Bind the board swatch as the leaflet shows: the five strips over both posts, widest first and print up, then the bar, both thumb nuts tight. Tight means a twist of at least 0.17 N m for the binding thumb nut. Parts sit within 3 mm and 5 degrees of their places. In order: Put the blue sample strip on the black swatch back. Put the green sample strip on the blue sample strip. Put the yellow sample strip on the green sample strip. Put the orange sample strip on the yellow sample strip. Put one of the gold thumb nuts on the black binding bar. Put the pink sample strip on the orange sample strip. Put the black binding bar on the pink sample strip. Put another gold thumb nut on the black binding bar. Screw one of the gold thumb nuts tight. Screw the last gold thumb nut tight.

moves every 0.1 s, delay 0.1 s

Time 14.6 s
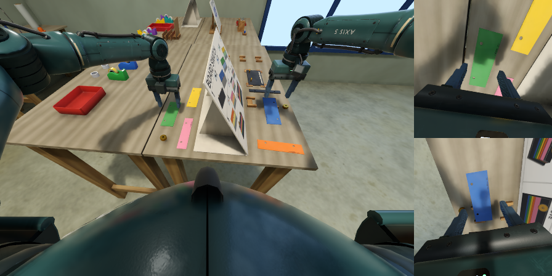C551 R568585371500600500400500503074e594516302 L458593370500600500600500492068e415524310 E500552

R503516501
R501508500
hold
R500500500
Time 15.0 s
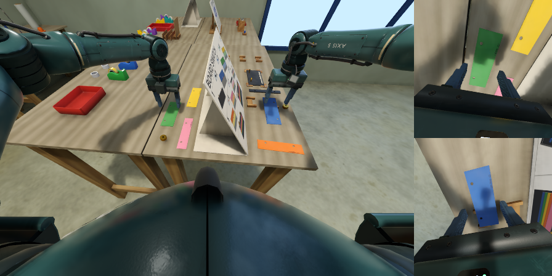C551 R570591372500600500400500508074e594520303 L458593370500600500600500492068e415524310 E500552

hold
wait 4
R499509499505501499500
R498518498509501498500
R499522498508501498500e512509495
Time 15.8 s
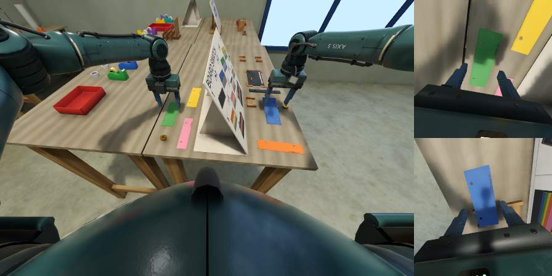C551 R569593372501600503400500508074e595520302 L458593370500600500600500492068e415524310 E500552

R499520500505500499500e508513498
R500516501
R500510502
R500504501
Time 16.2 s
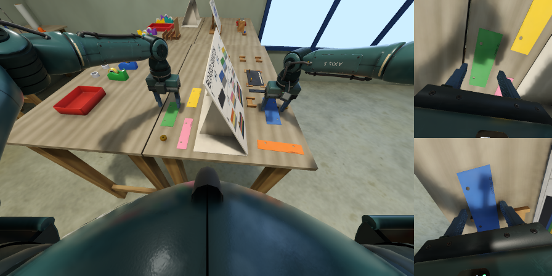C551 R569601372502599511400501509074e598524301 L458593370500600500600500492068e415524310 E500552

hold
R500500500500500500477
hold
hold
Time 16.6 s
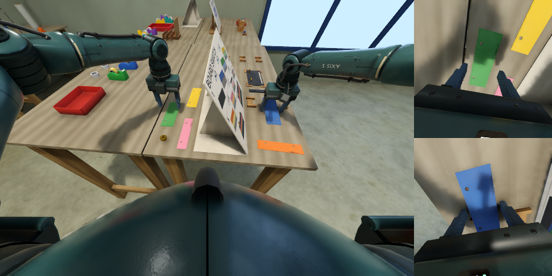C551 R569602372502599511400501509071e598524301 L458593370500600500600500492068e415524310 E500552

hold
hold
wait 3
L500509500500501500500
L500518500
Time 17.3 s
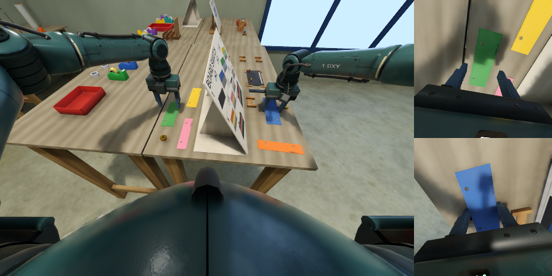C551 R569602372502599511400501509059e598524301 L458593370500600500600500492068e415524310 E500552

L500521499
L500519499
L500514500
L500509500
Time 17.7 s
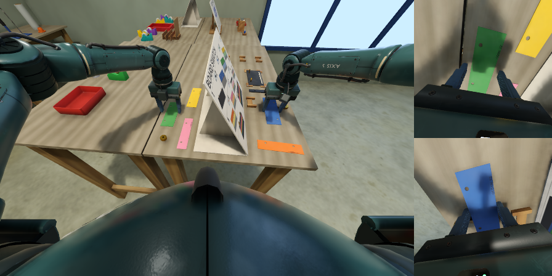C551 R569602372502599511400501509059e598524301 L458601370500600500600500491068e416529310 E500552

L500504500
hold
R500501500
hold
L500502500500500500477
hold
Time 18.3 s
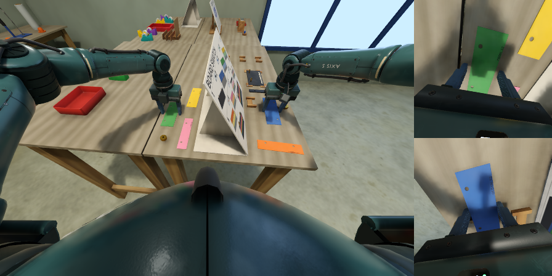C551 R569602372502599511400501509059e598524301 L457603370500600500600500491068e416530311 E500552

hold
hold
hold
hold
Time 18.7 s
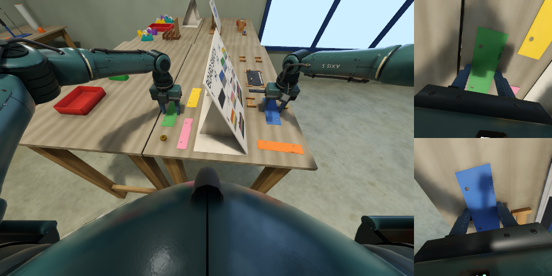C551 R569602372502599511400501509059e598524301 L458603370500600500600500491053e416530311 E500552

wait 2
R500490500 L500491499
R500479499500499500500 L498479497e497486498
R499473494500491500500 L493466491500501500500e487478492
R499476490500481499500 L486464481500502500500e477476487
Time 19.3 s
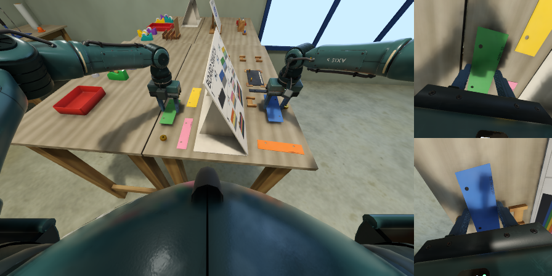C551 R569596371502599511400501507059e599522300 L457597369500600500600500491053e415527310 E500552

R498480489500473498500 L480469470500503500500
R498485488499469498500 L473478461499504500500
R498490487499468498500 L470486457499505500500
R498492488499468498500 L470491455499505500500
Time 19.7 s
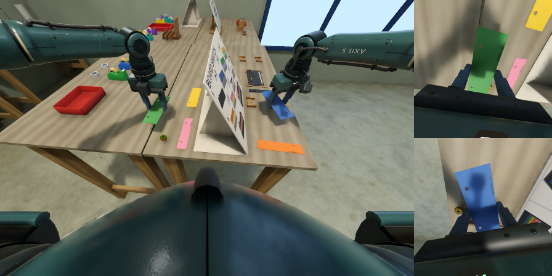C551 R568589366500599511406504466059e603519296 L448586355500600501599500486053e401518301 E500552

R499493488499468498500 L470493455499506500500e462495465
R499494487498469498500 L469492455499506500500
R499495487498468498500 L469492455499506500500
R498496487498468498500e504497495 L469492455499507501500
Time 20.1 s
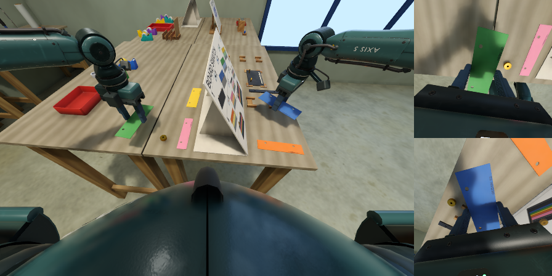C551 R568586361499600509432506427059e607518293 L434582335500600501597500477053e383516286 E500552

R498496487497469498500 L470492456499507501500
R499496486497469498500 L469492455499507500500
R499496484497468498500 L469492455499507500500
R499496483497469498500 L469492456500506500500
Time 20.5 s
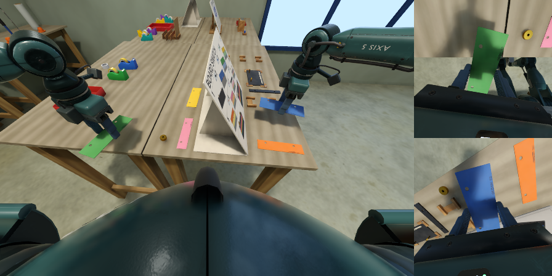C551 R567584355498600505474504404059e609518290 L422579316500600500594500467053e370522265 E500552

R499496482497471498500 L469492457500505501500
R499496482497474499500 L470493457499505501500
R499498489498485499500 L474494462499504501500
R500500496499495500500 L478494468499503500500
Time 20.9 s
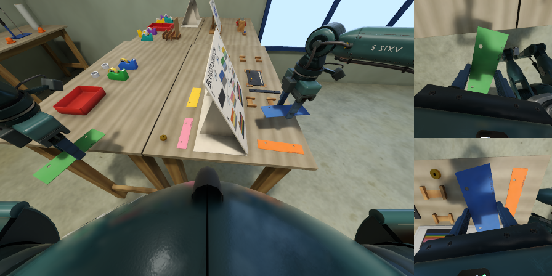C551 R567582347500600500514500401059e612518288 L409575298500600501592500460053e363535243 E500552

L482495475499502500500
R500500501500500500500 L486497480
L492498488499501501500
hold
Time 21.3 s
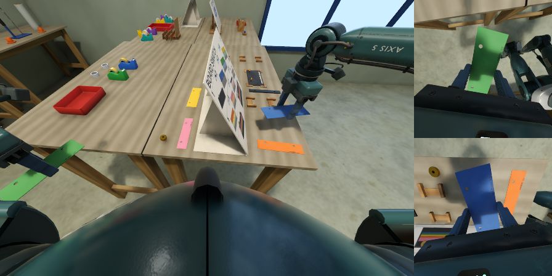C551 R567582347500600500516500401059e612518287 L402574287500600501591500458053e364545229 E500552

L499500500
hold
hold
hold
B500498501
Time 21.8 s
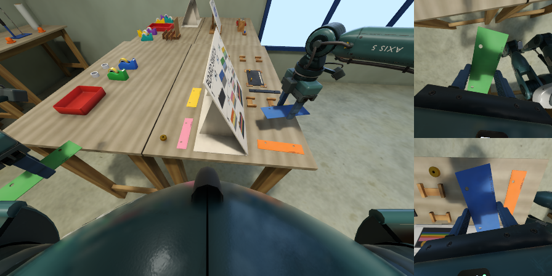C551 R567582347500600500516500401059e612518287 L402574287500600500590500457053e364545228 E500552

B499495502
B499492502
B499490502
B499488503
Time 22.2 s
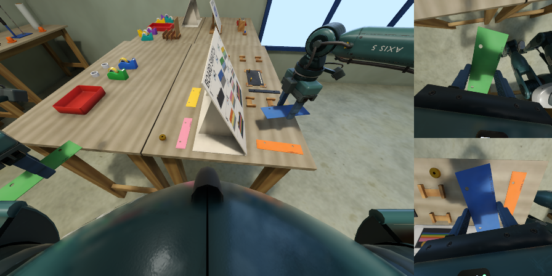C551 R567582347500600500516500401059e612518287 L402574287500600500590500457053e364545228 E500552

B498487504
B498485504
B498483504
B498480505
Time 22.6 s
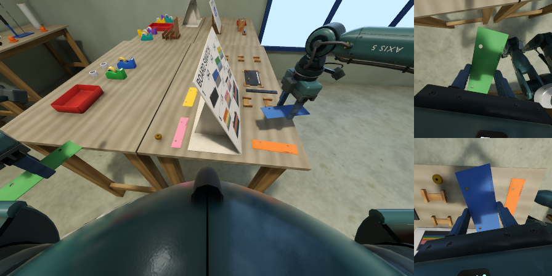C551 R567582347500600500516500401059e612518287 L402574287500600500590500457053e364545228 E500552

B497479506
B497477506
B497476506
B497473507
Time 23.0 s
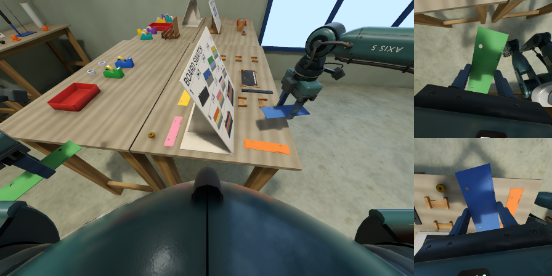C551 R567582347500600500516500401059e612518287 L402574287500600500590500457053e364545228 E500552

B496472507
B496471508
L500500500 B496469508
B496468508
